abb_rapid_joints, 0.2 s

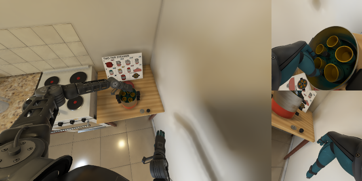R joints -44 15 -27 129 -38 -47 29, 267 -132 978, 16 -15 -98, 97 20 13, 96, tips 15 -12 123, 21 106 124, 4 106 125, -13 107 122. L joints 44 53 -75 84 89 -29 -60, 541 252 963, 24 8 -97, -33 94 0, 23, tips 16 -20 125, 15 -70 126, 6 -45 64, -11 -42 57. Torso joints 676. Base. Head 25 63. Camera 217 27 1741, 41 19 -89, 43 -90 0
T_ROB_R: MoveAbsJ [-43.9,14.8,-27.0,129.4,-38.0,-46.7,28.6], vmax, fine, tool0;
T_ROB_R: g_MoveTo 96.0;
T_ROB_R: Set_thumb [15.0,-12.0,123.1];
T_ROB_R: Set_index [21.1,105.7,124.2];
T_ROB_R: Set_middle [4.0,106.4,125.3];
T_ROB_R: Set_ring [-12.5,106.7,121.6];
T_ROB_L: MoveAbsJ [43.7,52.9,-75.3,84.3,88.9,-29.0,-60.0], vmax, fine, tool0;
T_ROB_L: g_MoveTo 22.7;
T_ROB_L: Set_thumb [15.6,-19.8,124.9];
T_ROB_L: Set_index [15.0,-70.5,125.8];
T_ROB_L: Set_middle [6.0,-44.5,64.3];
T_ROB_L: Set_ring [-10.7,-42.5,57.2];
Set_torso [676.5];
Set_base [0.0,0.0,0.0];
Set_head [25.3,63.1];

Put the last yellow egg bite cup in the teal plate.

T_ROB_R: Set_index [21.1,105.6,124.3];
T_ROB_R: Set_ring [-12.6,106.7,121.6];
T_ROB_L: MoveAbsJ [44.3,54.1,-74.8,85.8,88.7,-29.7,-57.6], vmax, fine, tool0;
T_ROB_L: g_MoveTo 30.2;
T_ROB_L: Set_thumb [15.6,-13.8,124.8];
T_ROB_L: Set_index [15.0,-77.0,125.8];
T_ROB_L: Set_middle [6.0,-44.1,66.3];
T_ROB_L: Set_ring [-10.7,-42.0,59.2];
